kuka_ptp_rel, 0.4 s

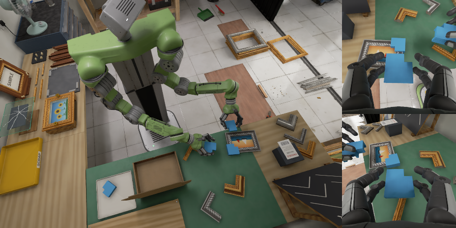R joints -38 -6 57 54 38 -63 82, 536 247 137, 43 70 -57, 85 -52 0, 66, tips 18 -41 146, 18 41 147, -18 41 147, -18 -41 147. L joints 52 -30 74 70 76 -113 69, 465 430 145, 66 -17 -73, -26 -96 -2, 66, tips 18 41 146, 18 -40 147, -18 -41 147, -18 41 146. Torso joints 745. Base. Camera 733 -11 1162, -44 10 -89, 37 92 -8

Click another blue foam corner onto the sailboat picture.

R: PTP_REL {A1 0.07, A2 -0.07, A3 0.03, A4 0.06, A5 0.09, A6 -0.03, A7 -0.06}
R: GRIP(66.0)
R: SET_ring({ring_x 0.0, ring_y -1.3, ring_z -0.9})
L: PTP_REL {A1 -0.07, A2 -0.10, A3 0.04, A4 0.11, A5 -0.06, A6 0.02, A7 0.05}
L: GRIP(65.8)
SET_base({forward -0.1, left 14.5, turn_left 2.08})
